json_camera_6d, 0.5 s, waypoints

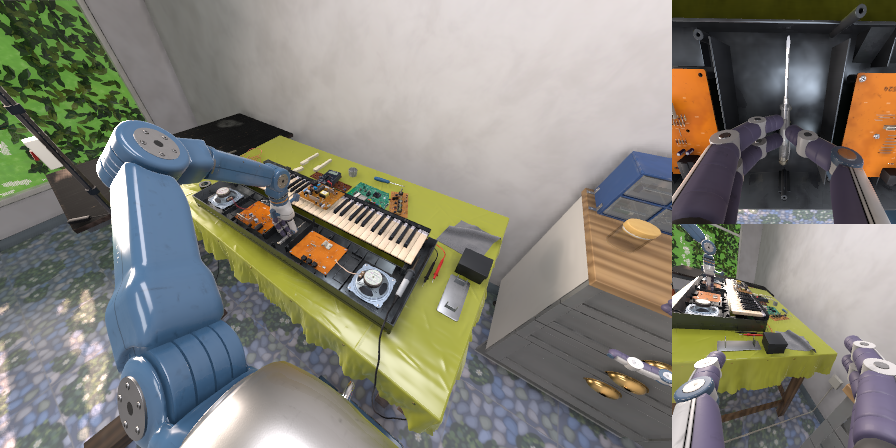R 579 201 414, -42 -51 75, 82 -57 8, 126, tips 0 -75 146, 12 74 147, -12 74 147. L -177 31 818, 1 71 70, 79 43 -44, 1, tips 0 10 144, 12 -9 146, -12 -8 146. Camera 1391, -1 -71 -70
{"right": {"position": [0.579, 0.201, 0.414], "rotation": [-0.384, -0.646, -0.660, 0.820, -0.567, 0.078], "gripper": 0.126, "thumb": [0.000, -0.075, 0.146], "index": [0.012, 0.074, 0.147], "middle": [-0.012, 0.074, 0.147]}, "left": {"position": [-0.177, 0.031, 0.818], "rotation": [0.615, -0.561, 0.554, 0.788, 0.425, -0.445], "gripper": 0.001, "thumb": [0.000, 0.010, 0.144], "index": [0.012, -0.009, 0.146], "middle": [-0.012, -0.008, 0.146]}}

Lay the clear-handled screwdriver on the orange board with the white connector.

{"right": {"position": [0.579, 0.201, 0.414], "rotation": [-0.384, -0.646, -0.660, 0.820, -0.567, 0.077], "gripper": 0.126, "thumb": [0.000, -0.075, 0.146], "index": [0.012, 0.074, 0.147], "middle": [-0.012, 0.074, 0.147]}, "left": {"position": [-0.178, 0.027, 0.813], "rotation": [0.615, -0.561, 0.554, 0.788, 0.425, -0.444], "gripper": 0.000, "thumb": [0.000, 0.008, 0.145], "index": [0.012, -0.005, 0.146], "middle": [-0.012, -0.004, 0.147]}}
